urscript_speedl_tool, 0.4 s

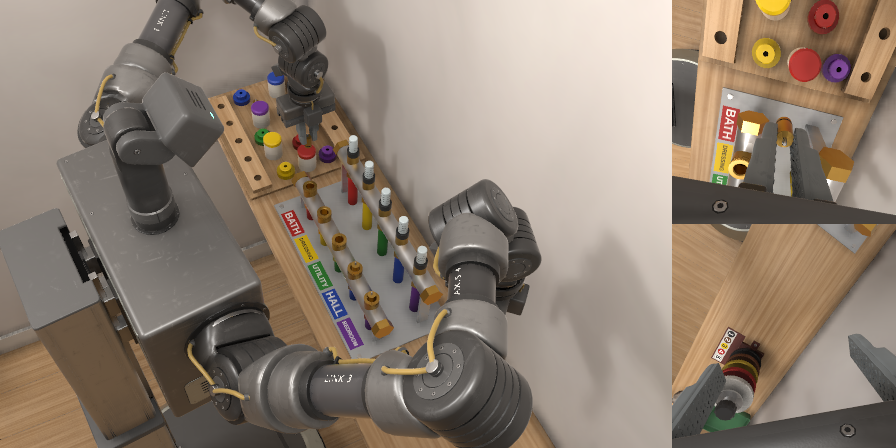R 206 1035 565, 0 100 0, 34 0 94, 110. L -72 1253 1138, 0 100 1, 90 -1 44, 14. Base. Camera 1422, -1 81 59, 100 1 0

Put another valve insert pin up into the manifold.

speedl(in_tool([0.000, 0.000, 0.000, 0.00, 0.00, 0.00]), a=5) # right
rq_move(0) # right
speedl(in_tool([-0.267, -0.046, -0.008, 0.01, -0.01, 0.00]), a=5) # left
rq_move(239) # left
set_base([0.000, 0.000, 0.000])
